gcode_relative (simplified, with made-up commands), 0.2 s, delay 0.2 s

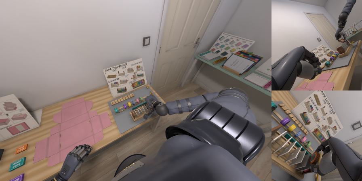R 389 -362 132, 21 -27 -94, 97 -5 23, 25, tips 15 18 124, 15 72 126, 6 45 63, -10 43 56, -22 42 51. L 340 131 132, 38 -69 -62, -30 54 -79, 5, tips 15 -37 125, 21 -57 125, 4 -57 126, -13 -58 122, -28 -59 109. Base. Head -34 49. Camera 114 -44 759, 55 -37 -75, -57 -83 0

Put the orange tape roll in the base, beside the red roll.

T1 G91 G1 X0.0 Y2.2 Z-1.4 A0.0 B0.0 C0.0 S9.8
T2 G91 G1 X0.0 Y0.0 Z0.0 A0.0 B0.0 C0.0 S5.0
